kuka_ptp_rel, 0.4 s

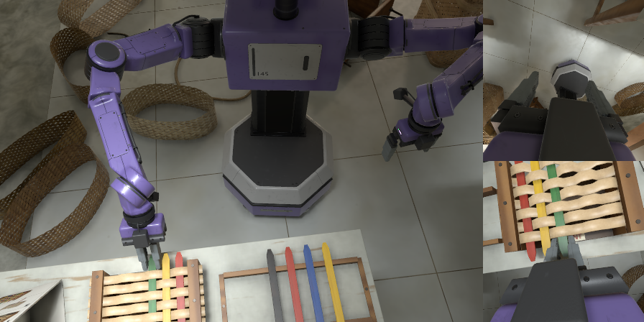R joints 123 47 51 82 -64 -56 36, 690 -308 854, 57 9 -82, 16 -99 0, 20. L joints 156 74 45 122 72 122 -161, 388 311 899, 0 0 -100, 30 -95 0, 94. Torso joints 548. Base. Camera 938 -30 1835, -47 -7 -88, -6 100 -5

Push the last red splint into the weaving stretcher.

R: PTP_REL {A1 3.47, A2 -1.50, A3 0.54, A4 -0.75, A5 3.84, A6 -4.30, A7 0.94}
L: PTP_REL {A1 0.02, A2 0.05, A3 -0.02, A4 0.01, A5 -0.04, A6 0.02, A7 -0.04}
